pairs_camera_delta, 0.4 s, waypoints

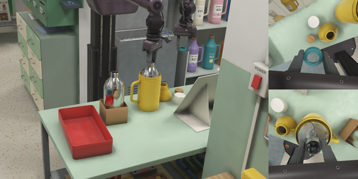R 83 -129 1856, -6 90 43, -57 33 -76, 36. L 253 -213 1957, -6 90 43, -100 -6 -1, 42. Base. Camera 924, 5 -90 -43

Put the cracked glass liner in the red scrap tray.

R: position x=+7 y=-136 z=-66 grip=-14 | L: position x=+0 y=+0 z=+0 grip=-12 | base forward=+0 left=+0 turn_left=+0.0
